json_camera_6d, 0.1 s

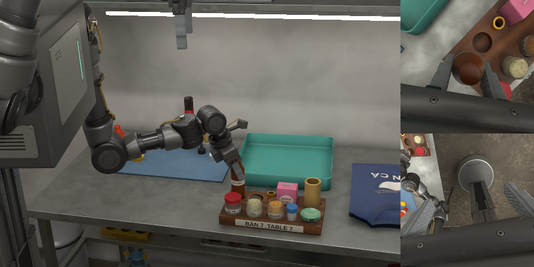R -33 -210 1274, 5 91 42, -8 42 -90, 110. L 115 122 1833, 40 78 49, 30 39 -87, 41. Base. Camera 1004, -5 -90 -42
{"right": {"position": [-0.033, -0.210, 1.274], "rotation": [0.996, -0.010, -0.091, -0.078, 0.425, -0.902], "gripper": 0.110}, "left": {"position": [0.115, 0.122, 1.833], "rotation": [0.867, -0.493, 0.071, 0.295, 0.394, -0.870], "gripper": 0.041}, "base": [0.000, 0.000, 0.000]}

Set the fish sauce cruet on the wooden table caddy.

{"right": {"position": [-0.033, -0.210, 1.274], "rotation": [0.996, -0.010, -0.091, -0.078, 0.425, -0.902], "gripper": 0.110}, "left": {"position": [0.116, 0.130, 1.837], "rotation": [0.867, -0.493, 0.072, 0.296, 0.393, -0.870], "gripper": 0.039}, "base": [0.000, 0.000, 0.000]}
